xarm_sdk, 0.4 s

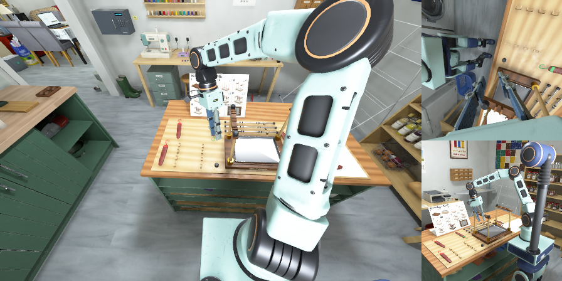R 413 130 278, -27 -17 -95, 83 45 -32, 37. Base. Camera -3 138 717, 65 2 -76, 3 -100 0
arm.set_servo_cartesian([413.4, 130.5, 277.8, -161.2, 1.0, 119.0])
arm.set_gripper_position(225)
base.move(0.0, 0.0, 0.0)

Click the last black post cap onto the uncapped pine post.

arm.set_servo_cartesian([406.1, 154.7, 181.2, -169.6, 13.0, 92.6])
base.move(0.0, -0.3, 0.0)
